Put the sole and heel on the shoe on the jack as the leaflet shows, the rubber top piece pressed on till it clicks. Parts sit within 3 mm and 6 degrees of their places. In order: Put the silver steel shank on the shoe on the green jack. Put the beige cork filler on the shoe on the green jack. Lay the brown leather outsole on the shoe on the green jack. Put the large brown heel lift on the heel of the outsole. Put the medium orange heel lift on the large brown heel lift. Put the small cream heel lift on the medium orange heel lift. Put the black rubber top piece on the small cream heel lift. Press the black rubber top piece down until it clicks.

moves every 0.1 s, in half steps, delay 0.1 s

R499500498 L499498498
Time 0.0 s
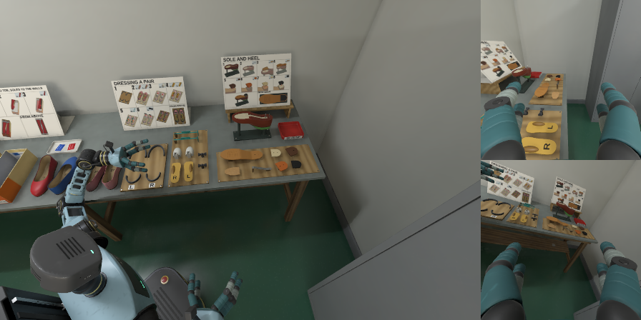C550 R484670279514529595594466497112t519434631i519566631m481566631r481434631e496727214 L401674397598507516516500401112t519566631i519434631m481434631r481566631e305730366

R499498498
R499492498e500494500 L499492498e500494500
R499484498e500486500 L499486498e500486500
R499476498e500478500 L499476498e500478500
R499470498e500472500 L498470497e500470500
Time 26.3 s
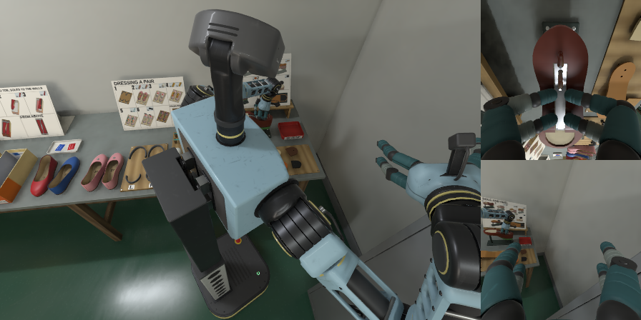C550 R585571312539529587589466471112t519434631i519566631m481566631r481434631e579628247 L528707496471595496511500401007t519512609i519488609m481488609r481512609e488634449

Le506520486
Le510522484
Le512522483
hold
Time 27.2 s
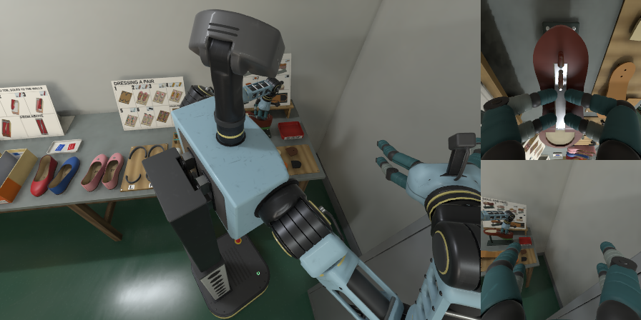C550 R585571312539529587589466471112t519434631i519566631m481566631r481434631e579628247 L528707496471595496511500401007t519512609i519488609m481487609r481512609e490639446

L497454495501500497500t500525510i500474511m500472512r500527511e470490517
L496444487501500493500t500527520i500471522m500475521r500530522e451488522
L491448464502500481500t500519518m500484517
L486458440502500468500m500490510
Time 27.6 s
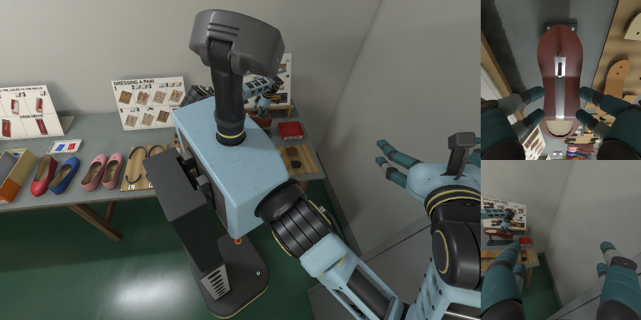C550 R585571312539529587589466471112t519434631i519566631m481566631r481434631e579628247 L528700495472596497511500401052t519535620i519466621m481465621r481534620e485638448

L479472421504500458500t500503504i500496503r500503503
L476484411502498454500r500500501
L477494407502498454500
L478502406502500454500e369478478
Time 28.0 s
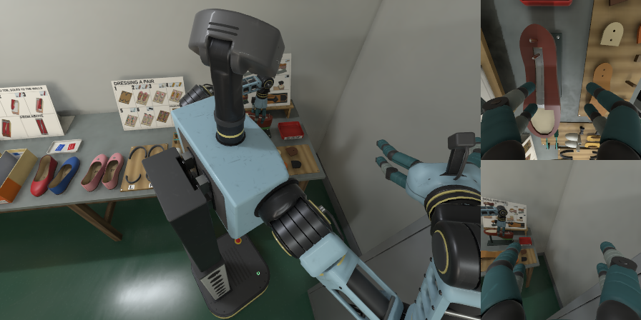C550 R585571312539529587589466471112t519434631i519566631m481566631r481434631e579628247 L526695484493600501511502401073t519545631i519455631m481455631r481545631e461640449

L477506407502500454500e373466473
L475510408502500454500e380472459
L468516409501500453500e385486438
L463520411501502453500e390506412
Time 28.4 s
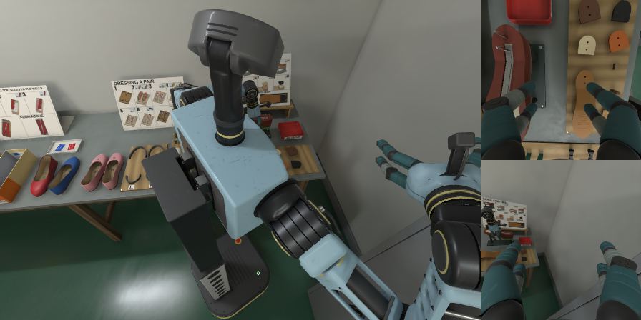C550 R585571312539529587589466471112t519434631i519566631m481566631r481434631e579628247 L523696468520598504512502401074t519545631i519455631m481454631r481545631e439635444

L456524419504500454500
L451526424505500455500
L447530428506498462500
L448530430503498470500
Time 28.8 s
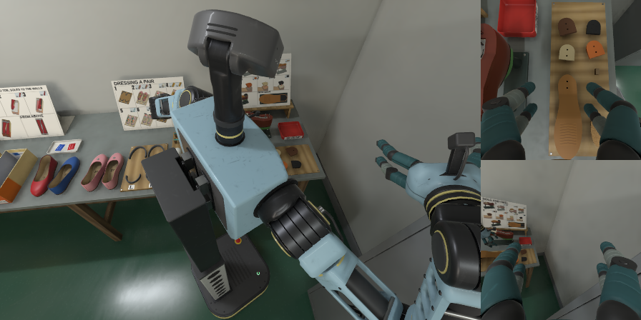C550 R585571312539529587589466471112t519434631i519566631m481566631r481434631e579628247 L517700453547588505511500401074t519545631i519455631m481454631r481545631e420637426

L448532430502498481500e452500385
L450532431e467502392
L452532430501500497500e477506389
L454532429e485504387
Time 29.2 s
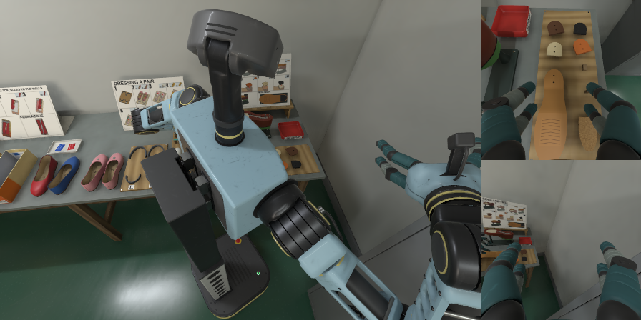C550 R585571312539529587589466471112t519434631i519566631m481566631r481434631e579628247 L509705441558581508512500401074t519545631i519455631m481454631r481545631e411637406

L452534430e492502384
L452536430e497492399
L457540434e497484421
L463546442e503490434
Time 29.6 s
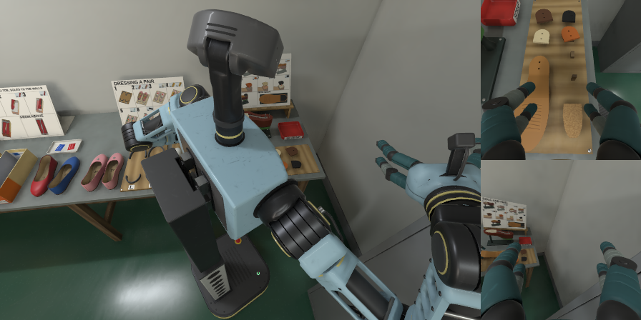C550 R585571312540529587589466471112t519434631i519566631m481566631r481434631e579628247 L500711429559581508512501401074t519545631i519455631m481454631r481545631e409637386

L474548461e509502455
L485548478e511512477
L494540492
L497532499
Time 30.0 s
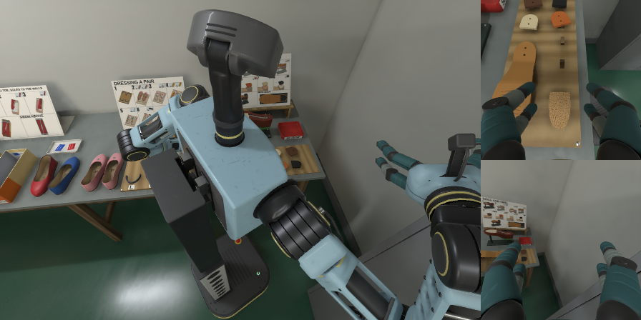C550 R585571312540529587589466471112t519434631i519566631m481566631r481434631e579628247 L496719421559581508512501401074t519545631i519455631m481454631r481545631e410637378

hold
L498508501
hold
hold
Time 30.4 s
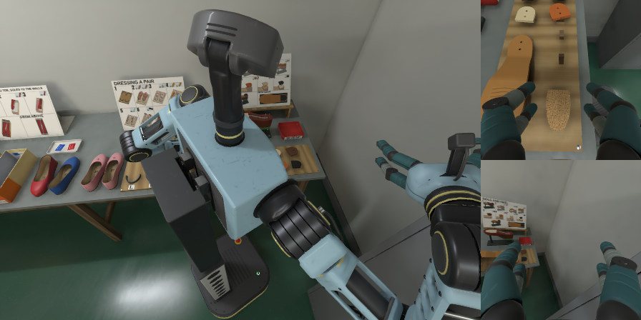C550 R585571312539529587589466471112t519434631i519566631m481566631r481434631e579628247 L495723420559581508512500401074t519545631i519455631m481454631r481545631e411638378

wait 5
L501502502
hold
hold
L499500503
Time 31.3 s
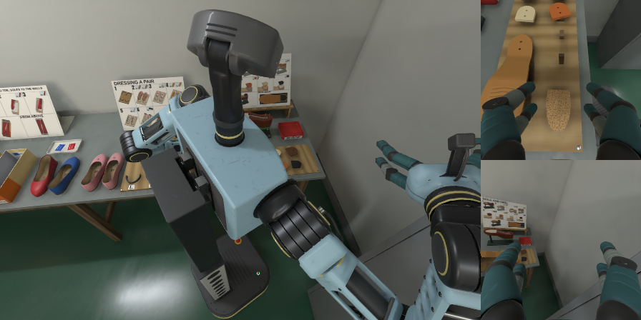C550 R585571312539529587589466471112t519434631i519566631m481566631r481434631e579628247 L495724421558581508512500401074t519545631i519455631m481454631r481545631e411639378

hold
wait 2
L500512504
L501526506
L500540509498502501500
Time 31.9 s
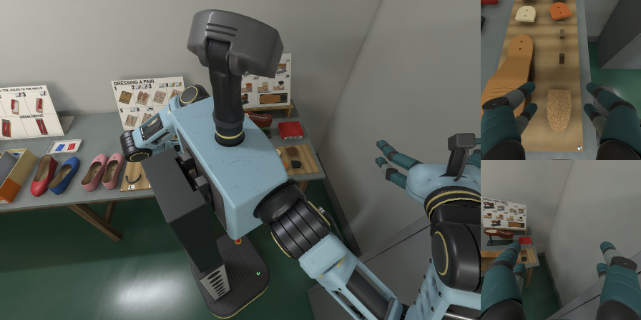C550 R585571312539529587589466471112t519434631i519566631m481566631r481434631e579628247 L495724421558581508512501401074t519545631i519455631m481454631r481545631e411639379

L499544507
L500536504
L499524503500500500500
L500512500
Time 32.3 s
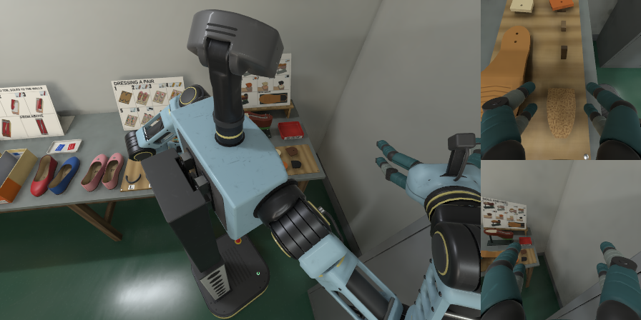C550 R585571312539529587589466471112t519434631i519566631m481566631r481434631e579628247 L495731422558581507511500401074t519545631i519455631m481454631r481545631e412642382

L497506499
hold
hold
hold
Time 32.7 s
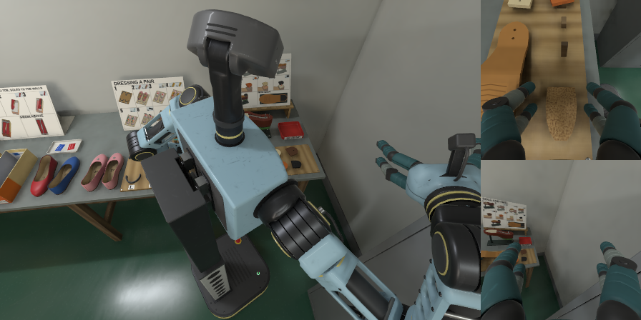C550 R585571312540529587589466471112t519434631i519566631m481566631r481434631e579628247 L495733422558581507511500401074t519545631i519455631m481454631r481545631e413643383

Lm500508500r500492500
Lm500509500r500491500
Lm500507501
Lm500506501r500494501
Lm500506501r500494501
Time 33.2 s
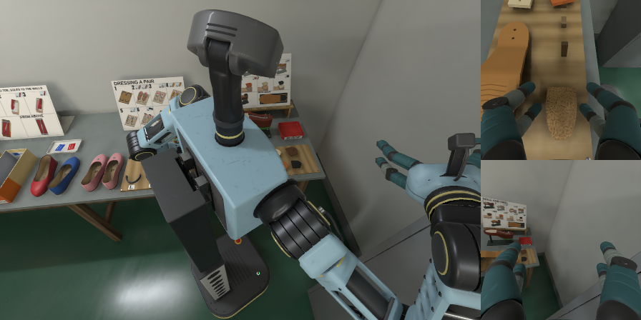C550 R585571312539529587589466471112t519434631i519566631m481566631r481434631e579628247 L495733422558581507511500401074t519545631i519455631m481462631r481537631e413643383

Lm500506501r500494501
Lm500506500r500494500
Lm500507500r500494500
Lm500507500r500493500
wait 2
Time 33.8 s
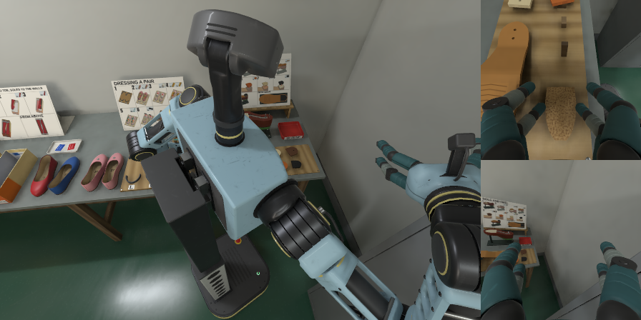C550 R585571312539529587589466471112t519434631i519566631m481566631r481434631e579628247 L495732422558581507511500401074t519545631i519455631m481468633r481531633e413643383

L500488500m500507499
L501474502
L503454505
L505436515e488480493
L515420539501500497500e488484508
